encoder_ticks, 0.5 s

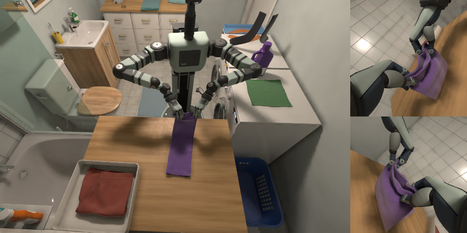R joints 90 58 79 132 25 44 -72, 494 -105 975, 38 18 -91, 81 41 42, 0, tips 15 35 105, 17 49 105, 5 46 106, -10 40 103. L joints 85 40 89 122 30 40 -73, 502 -9 987, 34 -27 -90, -70 57 -43, 0, tips 15 -35 106, 19 -47 107, 3 -43 106, -11 -38 102. Torso joints 741. Base. Camera 1093 -201 1821, -58 6 -81, 10 99 0
3075,2711,2951,3547,2329,2549,1230,0,15,35,105,17,49,105,5,46,106,-10,40,103,3015,2502,3062,3432,2390,2503,1213,0,15,-35,106,19,-47,107,3,-43,106,-11,-38,102,741,0,0,2048

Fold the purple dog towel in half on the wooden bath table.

3116,2693,2958,3521,2410,2506,1301,0,20,77,74,16,22,91,4,30,97,-10,40,102,3046,2483,3072,3403,2452,2468,1260,0,21,-83,72,15,-17,90,4,-29,97,-11,-38,102,741,0,0,2048
